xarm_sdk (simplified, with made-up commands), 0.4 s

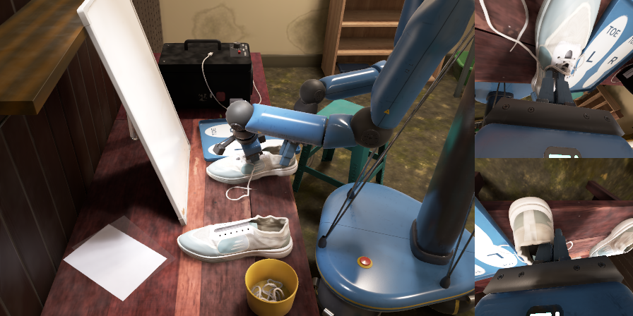R 383 72 57, 24 38 -89, -58 79 19, 9. L 470 105 81, -6 -46 -88, 55 -76 36, 9. Base. Camera 239 1090 825, 22 -77 -60, -96 -28 1
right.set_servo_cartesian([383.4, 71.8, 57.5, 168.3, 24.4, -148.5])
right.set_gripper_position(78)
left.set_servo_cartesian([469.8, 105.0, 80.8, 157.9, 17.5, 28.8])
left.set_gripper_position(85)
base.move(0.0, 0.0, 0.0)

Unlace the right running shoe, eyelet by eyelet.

right.set_servo_cartesian([382.6, 71.3, 53.3, 168.5, 24.2, -148.4])
right.set_gripper_position(0)
left.set_servo_cartesian([475.8, 108.4, 76.4, 158.0, 17.5, 28.9])
left.set_gripper_position(3)
base.move(0.0, -0.1, 0.0)
